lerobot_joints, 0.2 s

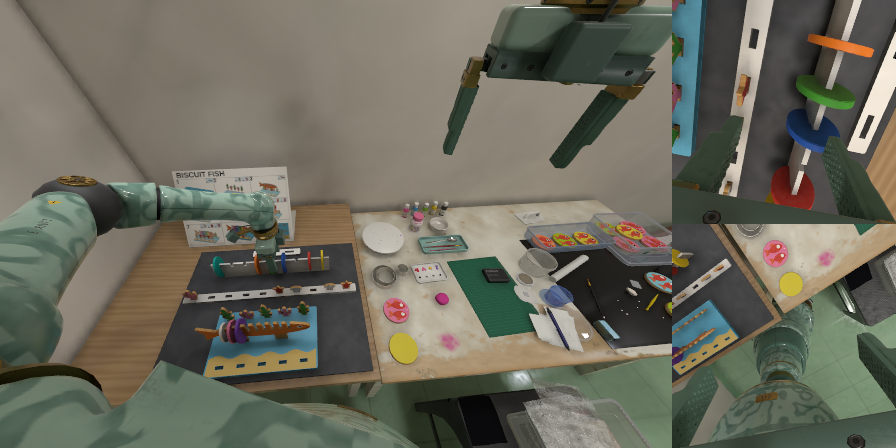R joints 132 26 -100 92 -95 120 -156, 398 -105 594, 0 0 -100, 0 -100 0, 110. L joints 77 49 -107 87 101 -72 -9, 454 315 145, -1 -1 -100, 94 34 -1, 64. Torso joints 481. Base. Camera 105 22 720, 67 18 -71, 26 -96 0
{"right_j1.pos": 132.4, "right_j2.pos": 26.2, "right_j3.pos": -99.7, "right_j4.pos": 92.5, "right_j5.pos": -94.8, "right_j6.pos": 120.4, "right_j7.pos": -155.6, "right_grip.pos": 100, "left_j1.pos": 77.0, "left_j2.pos": 49.3, "left_j3.pos": -107.0, "left_j4.pos": 86.8, "left_j5.pos": 101.1, "left_j6.pos": -72.3, "left_j7.pos": -8.8, "left_grip.pos": 58, "t1.pos": 481.2, "forward.pos": 0.0, "left.pos": 0.0, "turn_left.pos": 0.0}

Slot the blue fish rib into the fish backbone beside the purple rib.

{"right_j1.pos": 132.5, "right_j2.pos": 26.2, "right_j3.pos": -99.6, "right_j4.pos": 92.6, "right_j5.pos": -94.7, "right_j6.pos": 120.4, "right_j7.pos": -155.5, "right_grip.pos": 100, "left_j1.pos": 75.0, "left_j2.pos": 44.0, "left_j3.pos": -105.2, "left_j4.pos": 76.5, "left_j5.pos": 103.2, "left_j6.pos": -71.5, "left_j7.pos": -14.4, "left_grip.pos": 58, "t1.pos": 481.2, "forward.pos": 0.0, "left.pos": -0.1, "turn_left.pos": 0.0}
